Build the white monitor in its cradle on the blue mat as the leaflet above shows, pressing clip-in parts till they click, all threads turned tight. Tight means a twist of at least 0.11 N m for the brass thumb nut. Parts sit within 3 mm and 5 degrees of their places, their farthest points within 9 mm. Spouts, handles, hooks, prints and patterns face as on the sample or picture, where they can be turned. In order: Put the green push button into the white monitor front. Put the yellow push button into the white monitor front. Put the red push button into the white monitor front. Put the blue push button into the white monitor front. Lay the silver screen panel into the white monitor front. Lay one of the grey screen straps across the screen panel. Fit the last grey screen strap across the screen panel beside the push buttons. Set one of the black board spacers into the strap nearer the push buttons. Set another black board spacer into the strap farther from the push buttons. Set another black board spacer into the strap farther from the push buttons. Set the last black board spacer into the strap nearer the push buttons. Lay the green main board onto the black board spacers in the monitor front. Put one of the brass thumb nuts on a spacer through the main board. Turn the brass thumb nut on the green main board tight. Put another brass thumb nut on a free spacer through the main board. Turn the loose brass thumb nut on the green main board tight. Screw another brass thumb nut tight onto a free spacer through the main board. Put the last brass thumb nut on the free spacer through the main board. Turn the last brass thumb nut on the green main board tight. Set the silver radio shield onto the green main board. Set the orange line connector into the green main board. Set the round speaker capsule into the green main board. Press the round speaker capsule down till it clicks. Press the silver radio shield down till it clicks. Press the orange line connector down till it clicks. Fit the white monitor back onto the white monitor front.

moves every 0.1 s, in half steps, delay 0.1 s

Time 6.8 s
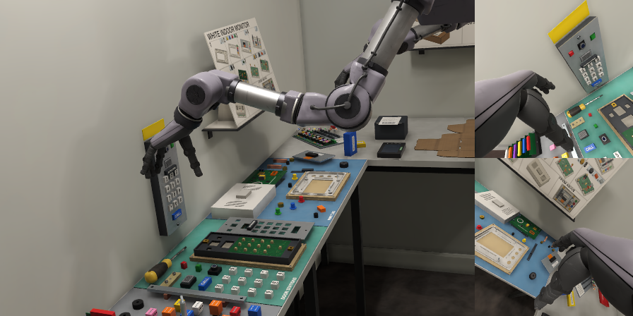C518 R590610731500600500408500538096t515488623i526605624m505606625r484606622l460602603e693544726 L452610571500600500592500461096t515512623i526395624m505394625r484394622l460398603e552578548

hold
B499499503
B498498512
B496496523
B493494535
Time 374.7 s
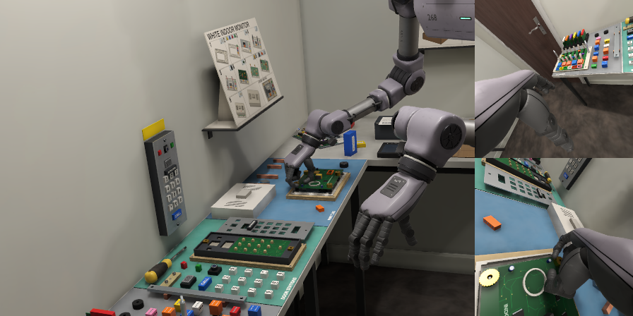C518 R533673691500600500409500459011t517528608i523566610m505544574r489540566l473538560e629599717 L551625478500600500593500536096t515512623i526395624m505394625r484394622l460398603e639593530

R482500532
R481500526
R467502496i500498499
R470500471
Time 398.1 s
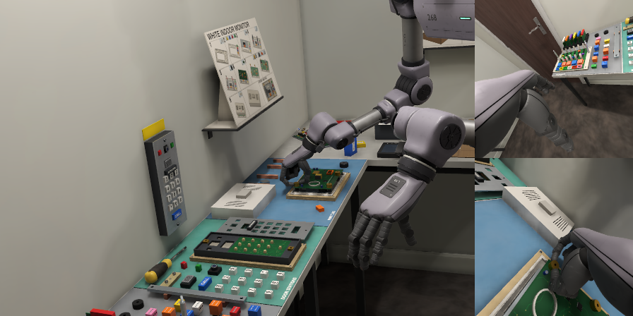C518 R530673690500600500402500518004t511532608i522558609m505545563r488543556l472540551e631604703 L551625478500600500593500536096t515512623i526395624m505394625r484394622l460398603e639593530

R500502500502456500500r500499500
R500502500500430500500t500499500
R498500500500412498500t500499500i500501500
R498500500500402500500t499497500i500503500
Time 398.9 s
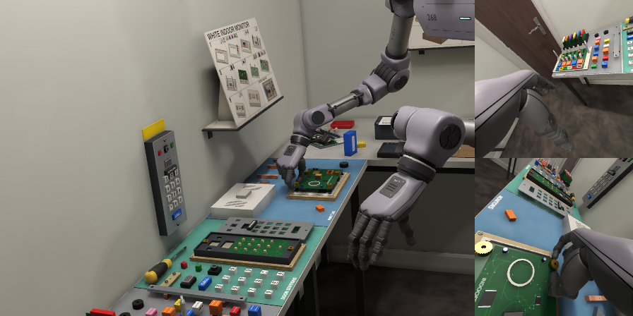C518 R529673690500600501440501420014t511525608i522564609m505545563r488542556l472540551e616596724 L551625478500600500593500536096t515512623i526395624m505394625r484394622l460398603e639593530

R500498500498480500500t501502500m500499502r500500502l500499502
Rt502503501m500499506r500499505l500499504
Rt503502500m500498507r500498506l501498505
Rt504500501i500499500m500500509r500499508l500499506
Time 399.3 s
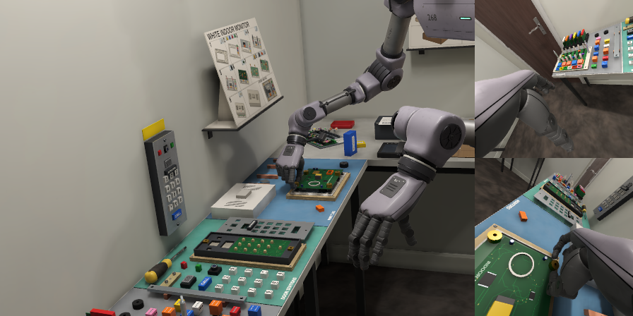C518 R529673690499600500447500415012t513527608i523565610m505543568r489541560l473538555e614595724 L551625478500600500593500536096t515512623i526395624m505394625r484394622l460398603e639593530

R500500500500502500500t502503500i499495500
Rt501504500l500500503
R500500500500502498500t500504500i499495500r500500501
R500500500500504500500t500503500i499495500
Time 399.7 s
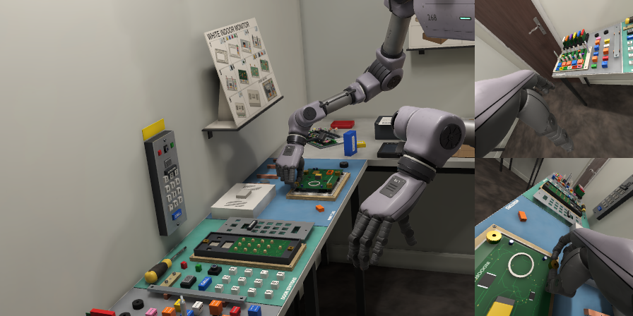C518 R529673690500600500446500416006t515530609i522560610m505544574r489540566l473538559e614595724 L551625478500600500593500536096t515512623i526395624m505394625r484394622l460398603e639593530

R500500500500514500500t500498500i499495500
R500500500500528500500t501500499i500498499
R500502502500546500500t501508496i499493495m500500498r500500498l500500498
R502502502500560500500t502516493i499488491m500500497r500500497
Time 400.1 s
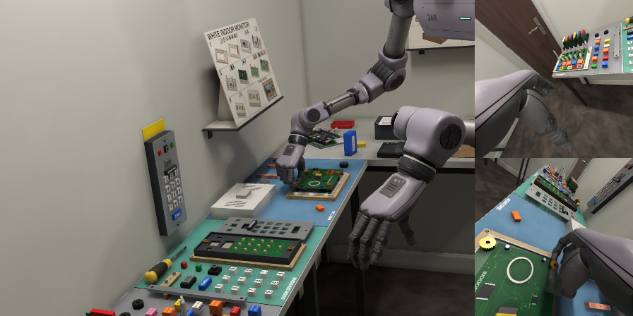C518 R529673690500600500430500428005t515530608i522557610m505544574r489540566l473538559e619596723 L551625478500600500593500536096t515512623i526395624m505394625r484394622l460398603e639593530

R502500502500568500500t503518492i499485490m500500497r500500497l500500497
R500500502500570500500m500500497r500500497
R500500502502570500500t506518492i499483489m500500497r500500497l500500498
R498500502502570500500m500500497r500500497l500500498
